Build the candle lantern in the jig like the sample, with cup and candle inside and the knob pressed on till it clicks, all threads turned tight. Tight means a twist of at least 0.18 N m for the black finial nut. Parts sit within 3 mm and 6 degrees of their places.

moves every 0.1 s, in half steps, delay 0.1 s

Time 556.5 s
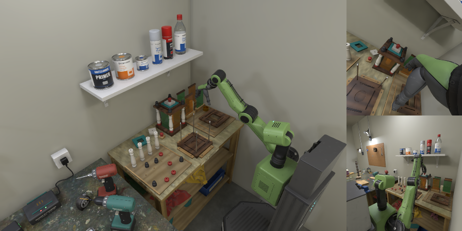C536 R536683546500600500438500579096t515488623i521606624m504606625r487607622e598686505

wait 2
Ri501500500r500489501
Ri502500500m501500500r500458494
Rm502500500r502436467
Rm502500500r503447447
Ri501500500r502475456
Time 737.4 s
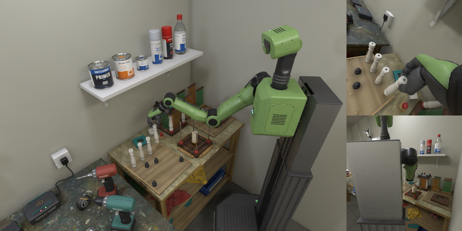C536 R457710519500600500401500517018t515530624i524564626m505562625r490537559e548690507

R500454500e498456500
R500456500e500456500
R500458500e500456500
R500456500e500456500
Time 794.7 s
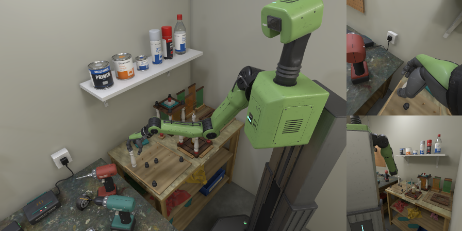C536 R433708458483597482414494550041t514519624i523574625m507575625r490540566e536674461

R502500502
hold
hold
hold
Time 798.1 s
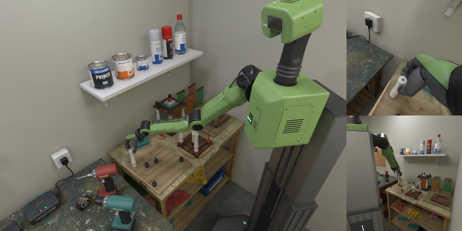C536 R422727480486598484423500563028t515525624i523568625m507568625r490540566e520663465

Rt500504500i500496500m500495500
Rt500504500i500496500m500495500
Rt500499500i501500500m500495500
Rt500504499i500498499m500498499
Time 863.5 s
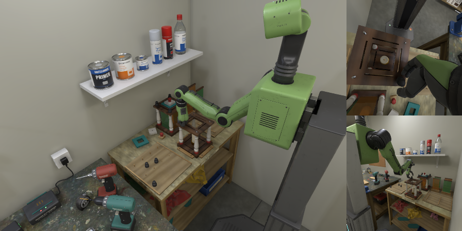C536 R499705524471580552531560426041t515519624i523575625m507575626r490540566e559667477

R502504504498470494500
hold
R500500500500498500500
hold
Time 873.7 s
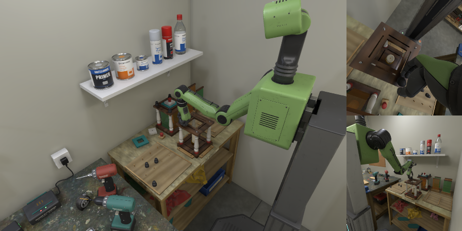C536 R500706524463582542552557436037t515521624i524573626m507573626r490540566e558667478

hold
Rt500505500i500493500m500494500
Rt500504500i500493500m500494500
Rt500504500i500493500m500494500
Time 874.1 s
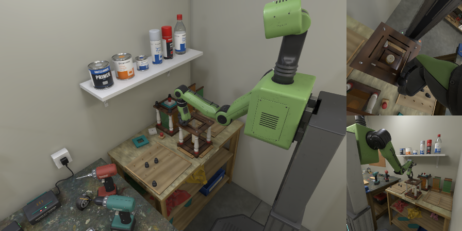C536 R500706524463582543551557436026t515525625i524565626m507567626r490540566e558667478

Rt500499500i500493500m500499500
Rt500502499i499498499m500497498
Rt501510498i499495498m499494497r500500499
Rt501519495i498492497m499490496r500500497
R498500502t502520494i498491497m499489496
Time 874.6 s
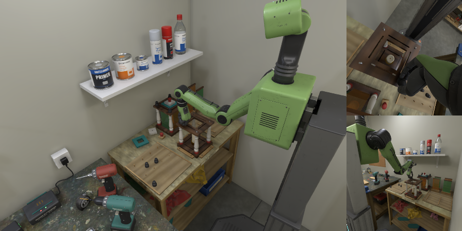C536 R500706524463583542551556435022t515526624i524561625m506565626r490540565e558667478

R496500500500518500500t502521494i498490497m500488496r500500497
R492500498500552500500t502522493m500487495r500500497
R488502497500582500500
R486502499500604498500r500500497
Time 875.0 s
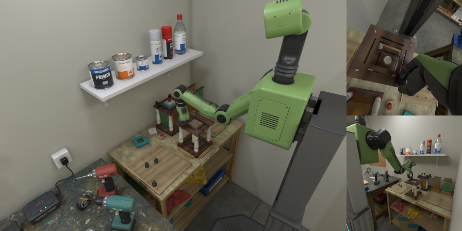C536 R499706524475583550535556425021t515527624i524560625m507566626r490540561e557666478

R484502503502614498500
R484502505502618498500r500501497
R486502509502618498500
R489502513502618498500
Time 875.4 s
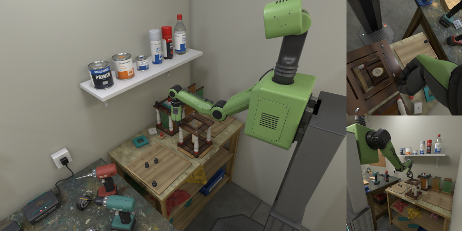C536 R498706524521583552470556423021t515527624i524560625m507566626r490541558e552660480

R493502514504618500500r500501499
R495502516504618500500
R499502518502618500500
R503502520502618498500r500501499
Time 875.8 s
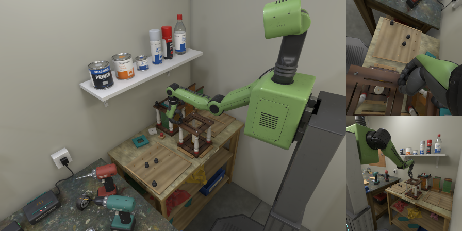C536 R497706524556582514420557481021t514527624i524559625m507566626r490542557e548653486

R507502520502618498500
R511502517502618500500
R515502515502618500500
R519502513500618500500
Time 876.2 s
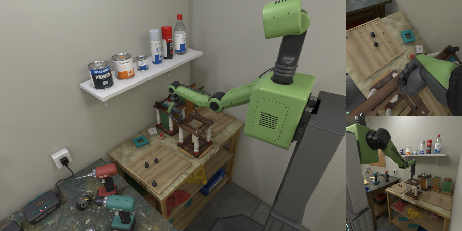C536 R496706526550582473428557541021t513527624i524559625m507566626r490543556e550652489

R521502511500618498500
R520502507500618498500
R522502503500618500500
R522502499500618500500t505521493
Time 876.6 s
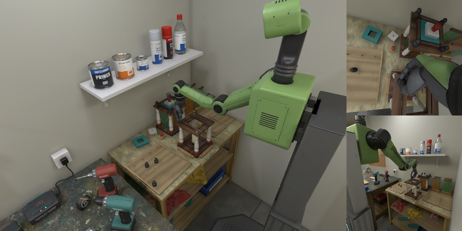C536 R498706527512583445483556581020t514528624i524560625m507566626r490543556e555657490

R520502495498618500500
R518502493498618500500
R515502489498618500500
R511502485496618500500
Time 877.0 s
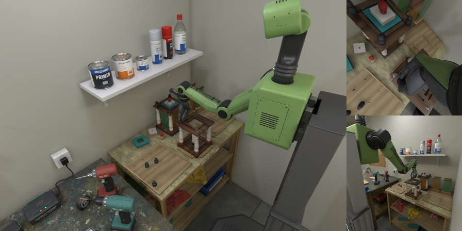C536 R500705527460582460556557561019t516528624i524559625m507565626r490543556e562665486

R507504484496618500500t502520494i498493497m499488495
R503506482496618500500t501514496i499495498m499490496
R499506482496610500500t500508498i500499499m499493497r500500501
R495506484496598500500t501505499i500501500m500495498r500499503
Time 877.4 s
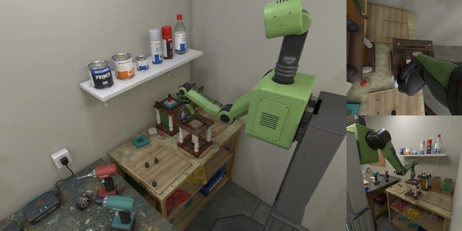C536 R501705526442582496581558506017t516529624i523558625m506564626r490543556e563668482

R493506488496570500500
R494506494498534500500t501506499r500499504
Rt500506499i500499500m500495499
hold
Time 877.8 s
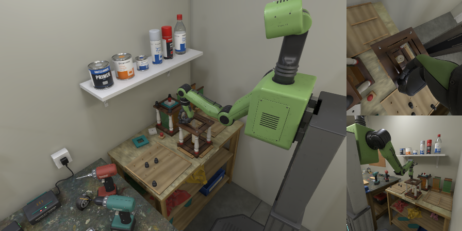C536 R501705525445582519577558472019t515528624i523558625m506565625r490541560e562668480

hold
Rt500503499m500498499
Rt501500500i500501500m500500499
Rt500498500i500502500m500502500
Rt500497500i500504500m500503500
R494504498t500496500i500505500m500504500
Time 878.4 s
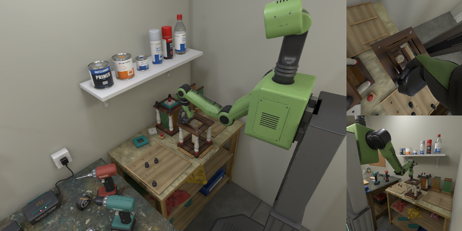C536 R500705525445582519577558472022t515526624i524559625m507566625r490541561e562668480

Rt500493500i500511500m500507500r500500501
Rt500495500i500512500r500499503
Rt500498500i500512500r500499504
Ri500504500
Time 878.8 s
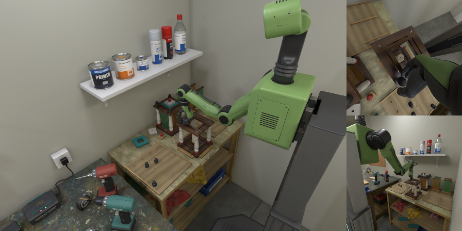C536 R500706525445582518577558472038t515520624i524573625m507573625r490541563e561668480

Rr500500502
R500500502500482500500
R502500506502450500500r500500501
R500500510502418500500i500499501
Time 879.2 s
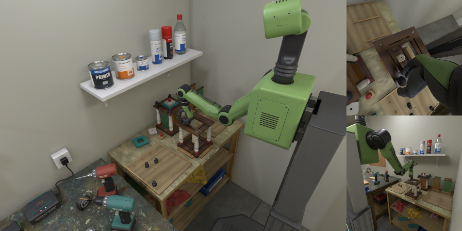C536 R500706525443582509580558485038t515521624i524574625m507573625r490541565e562668480

R499500512502396500500
R497498514502386498500
R495498512502382498500
R491498510502382500500
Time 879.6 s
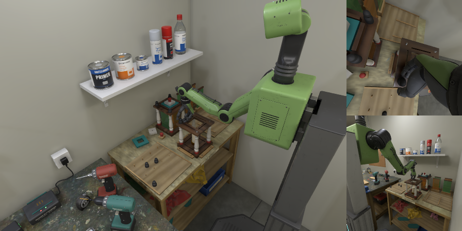C536 R500706526450582472572557540037t515521624i524573626m507573625r490540566e563667484

R490500508502382498500
R488500507500382498500
R486500503500382498500
R486500499500382500500
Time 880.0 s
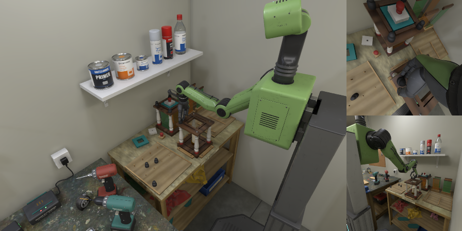C536 R499706527489582444518557581037t515521624i524573626m507573625r490540566e560662488

R488500495500382500500
R488500493500384500500
R490498493498384498500
R492500490498382498500
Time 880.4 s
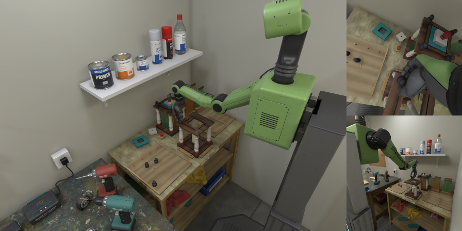C536 R498706526540582459445558560037t515521624i524573626m507573625r490540566e552654490

R491500488498382500500
R495500486500382500500
R499500486498382500500
R501500484498382500500
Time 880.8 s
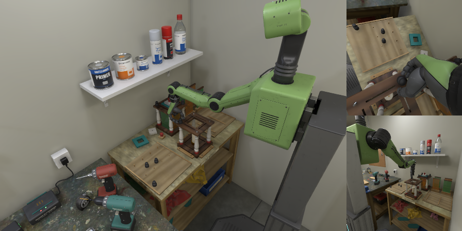C536 R498706526558582497419558506037t515521624i524573626m507573625r490540566e549652489

R505500486498382500500
R507500488498382502500
R509500490498384502500
R512500493498382502500
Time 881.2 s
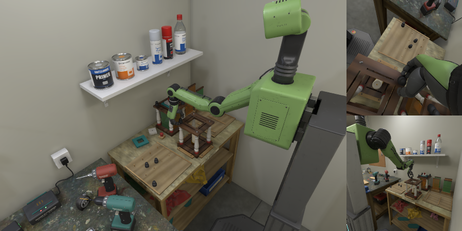C536 R498706524536582544448557436037t515521624i524573626m507573625r490540566e550657482

R514500495498382502500
R514500499498382502500
R514500503500382502500
R512500505500390502500
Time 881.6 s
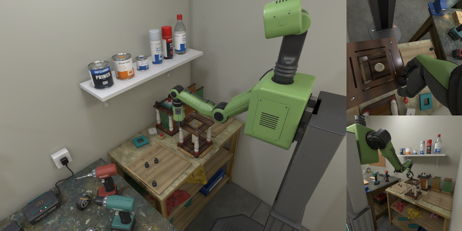C536 R499706524495583556505556417037t515521624i524573626m507573625r490540566e554662479

R510500505500402502500
R508500506500430500500
R504500506500466500500
hold
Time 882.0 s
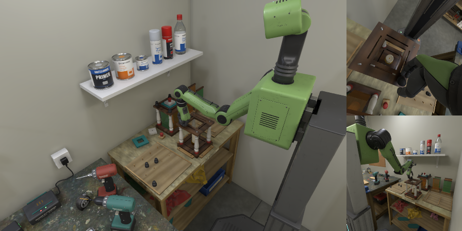C536 R499706524463582543551557435037t515521624i524573626m507573625r490540566e558666478

hold
R500500500
Rt500504500i500494500m500495500
hold
Ri500494499m500495500
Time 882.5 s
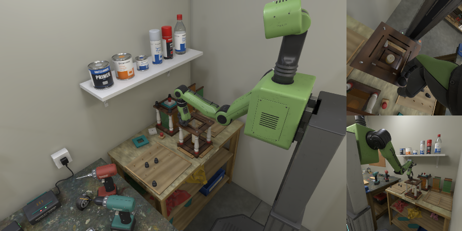C536 R499706525463582542552557436033t515522624i524570626m507571625r490540566e558666479

Rt500503500i500494499m500495500
Rt500503500i500495500m500498500
Rt500503500m499500500
Rt500503500i500502500
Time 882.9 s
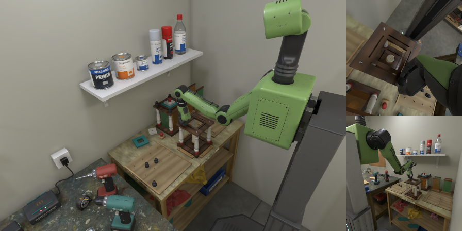C536 R500706524463583542552556436025t515526624i524564626m507568626r490540566e558667478

Rt499500500i500499500m500499500
Rt500507498i499494498m500495498r500500499
Rt501515496i499490498m500491497r500500497
Rt502518495i498489497m500489496
Rt501513497i499493498m500492498r500500497
R498500500500518500500r500500497
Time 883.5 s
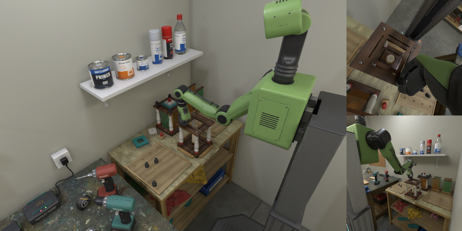C536 R500706524463583542552556435022t515528624i524563625m506567625r490540563e558666478

R494500498500552500500
R490500498500582500500t502515496i499493498m500491497r500500497
R486500499500604498500t502517495i499492498m499490496r500501497
R484502501500614498500t503519494m499489496
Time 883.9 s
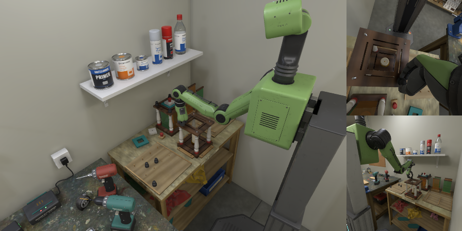C536 R499706524484583554521556420021t514528624i524562625m506567626r490541560e556665478

R484502505502618498500r500501497
R486502507502618498500i498492497r500501498
R489502511502618498500
R491502512504618500500
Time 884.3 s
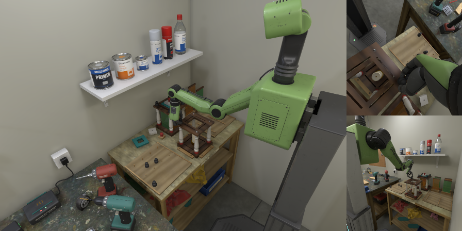C536 R498706524537582543448557436021t515528624i524561625m505567625r490542556e550657483

R493502516504618500500
R497500518502618500500
R501500518502618500500t502517495i499493498m500491497r500501499
R505502518502618500500t503519494i498492498m500489496
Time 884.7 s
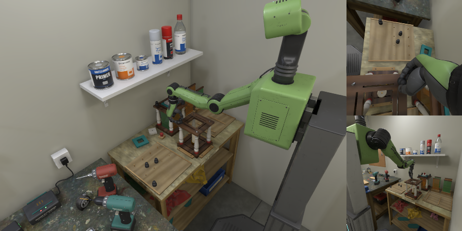C536 R497706525557582508419558490021t515528624i524562625m505567625r490542556e548653486

R509502518502618500500
R511502515502618500500
R515502513500618500500
R517502511500618500500
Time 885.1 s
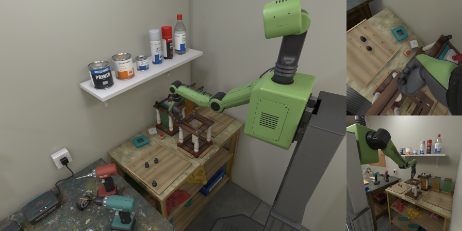C536 R497705526543582463439557555020t515529624i523562625m505566625r490543555e551653490

R518502507500616500500
R520504503500618500500
R520504501500618500500
R520504497498618500500t501514496i499493498m501492497
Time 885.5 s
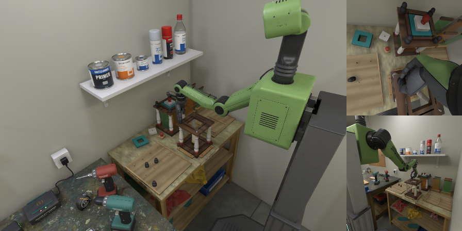C536 R498705527499583444501556583020t516529624i523562625m505566625r490543555e557659489

R518504493498618500500
R513504489498618500500t500507498i500498499m500497499r500499502
R511504485496618500500t500506498i500500499r500499503
R507506484496616500500t501504499i500501500m500498499r500499504
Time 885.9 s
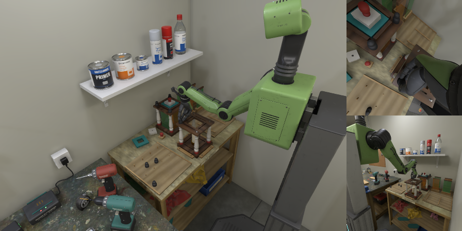C536 R499705527456582464562557554019t515529624i524560625m506565625r490543556e562665486

R505506482496616500500r500499503
R501504482496610500500r500499503
R497504484496598500500
R495504488498570500500t501506499i500498500m500497500
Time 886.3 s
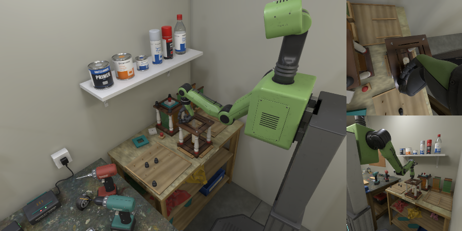C536 R500705526442582506581558491020t515528624i524561625m507565625r490541560e563668481

R496504494498534500500
R496504496
hold
hold
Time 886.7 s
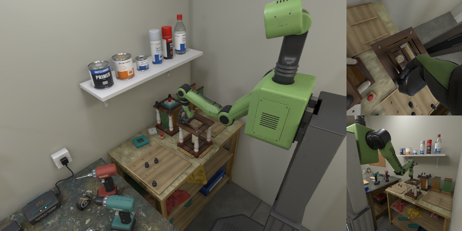C536 R500705525445582518577558472019t514528624i524560625m507565625r490541561e562668480

Rt501503500i499500500m500498500
Rt500501500i500501500m499500500
Rt500498500i500502500m500502500
Rt500497500i500503500m500503500
Rt500496500i500504500m501504500
R498502498500500500500t500493500i500511500m500507500r500500501
Rt501495500i500512500m500505500r500499503
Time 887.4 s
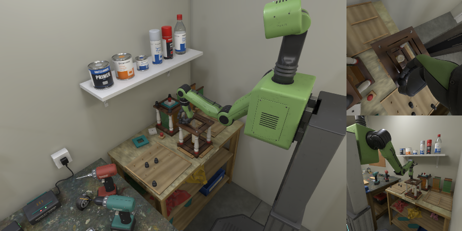C536 R500706525445582518577558472026t514525624i524563625m507568625r490541561e561668480

Rt501497500r500499504
Ri500503500
Ri500499500r500500502
R500500502500482500500
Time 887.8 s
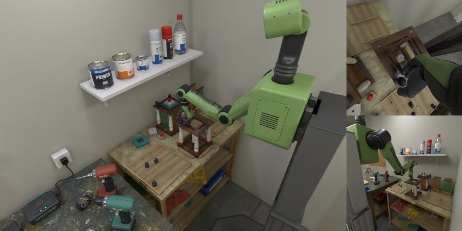C536 R500706525445582518577558472038t515520624i524575625m507573625r490540565e561668480

R500500506502450500500
R500500510502418500500
R499500512502396500500
R497500512502386498500
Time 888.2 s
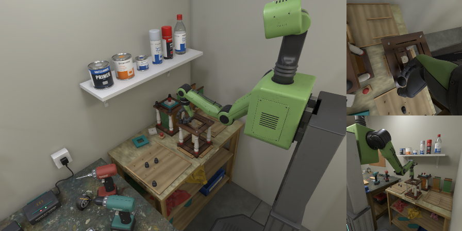C536 R500706525442582500582558499038t515520624i524573625m507573625r490540566e562668481

R495500512502382498500
R491498510502382500500
R490500508502382498500
R488498505500382498500
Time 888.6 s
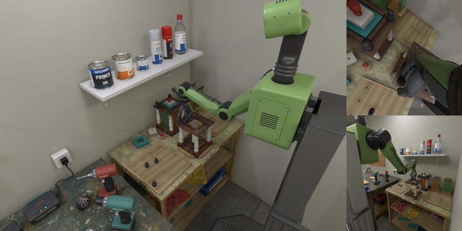C536 R499706526462582458556557561038t515520624i524573625m507573625r490540566e562665486

R486500503500382498500
R486500499500382500500
R486500497500382500500
R488498495500384500500
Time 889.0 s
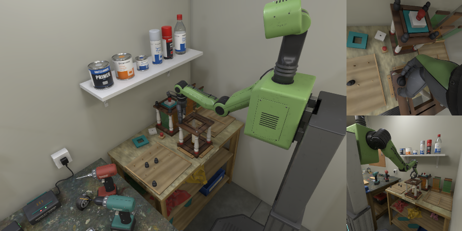C536 R498706527507582444491557582038t515520624i524573625m507573625r490540566e557659490

R490498493498384498500
R491500488498382498500
R493500486498382500500
R495500486500382500500
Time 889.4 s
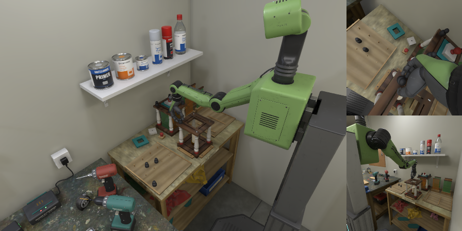C536 R498706526551581473429558540038t515520624i524573625m507573625r490540566e550652489

R499500486498382500500
R501500486498382500500
R505500488498382500500
R507500488498382502500
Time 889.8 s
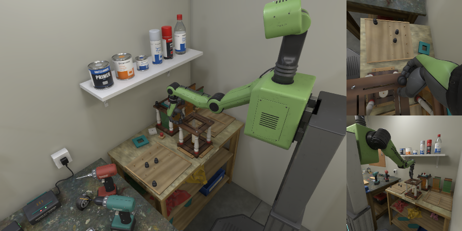C536 R498706525556582515421558480038t515520624i524573625m507573625r490540566e549653487

R509500490498382502500
R512500491498382502500
R512500495498384502500
R514500499498384502500
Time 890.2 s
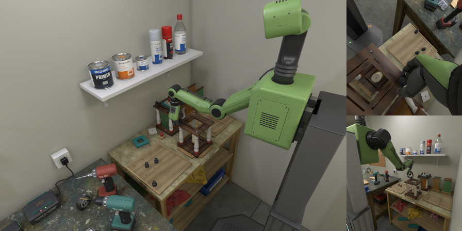C536 R498706524525583551463556426038t515520624i524573625m507573625r490540566e551659481

R514500503500382502500
R514500505500388502500
R512500505500402502500
R508502506500430500500
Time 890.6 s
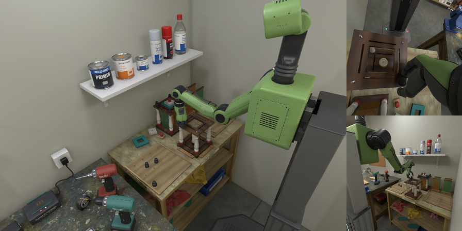C536 R499706524478583552529556423038t515520624i524573625m507573625r490540566e556665478

R502500506500466500500
hold
hold
hold
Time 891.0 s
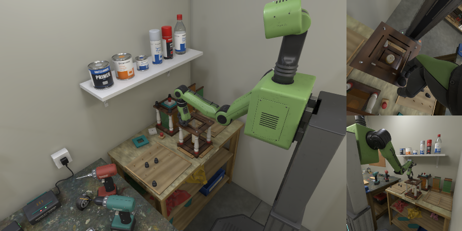C536 R499706525462582542552557436038t515520624i524573625m507573625r490540566e558666478

Rt500504500i500495500m500495500
hold
Rt500504500i500495500m500495500
Rt500504500i500495500m500495500
Ri500495500m500495500
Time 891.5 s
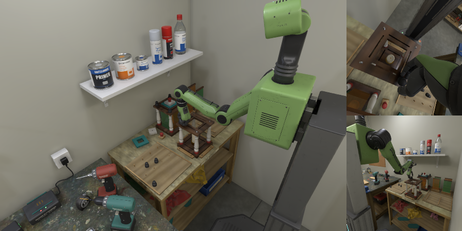C536 R499706525463582543551557435029t515524624i524568625m507568625r490540566e558666479

Rt500503500i500495500m499500500
Rt500504500i500495500
Rt500499500i500499500m500498499
Rt500506499i499497499m500494499r500500499
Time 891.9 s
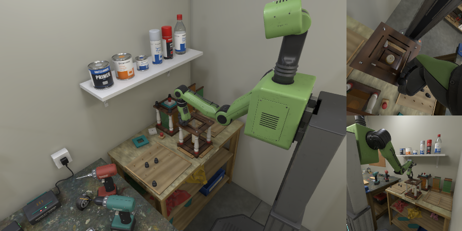C536 R499706525463582543551557435024t515527624i524564626m506568626r490540566e558666479

Rt501512497i499494498m500492498r500500497
Rt501512497
Rt501513497i499494498m500491497r500500497
R498502500500518500500t501513496i499494498m500490496r500500497
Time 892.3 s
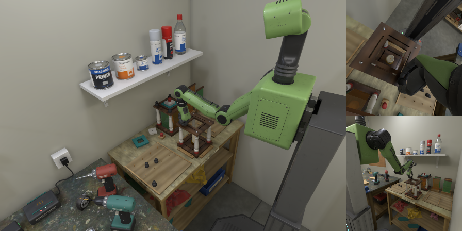C536 R500706524463583543551556435022t515528624i524562625m506567626r490540563e558666479

R494502498500550500500t501514496
R490502497500582498500t501516495i499494498m499489496r500500497
R486500499500604498500t502517495i499494498m499488496
R484502501502614498500t502518495i499493499r500501498
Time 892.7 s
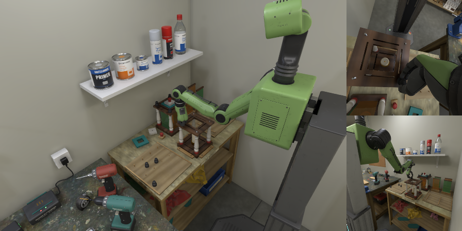C536 R499706524485583553521556420021t514528624i524561625m506567626r490540560e556665479

R484502505502618498500t503519494i499493498m500487495r500501498
R486502507502618498500
R489502511502618498500t503520493i498492497m499486494r500501498
R491502512504618500500
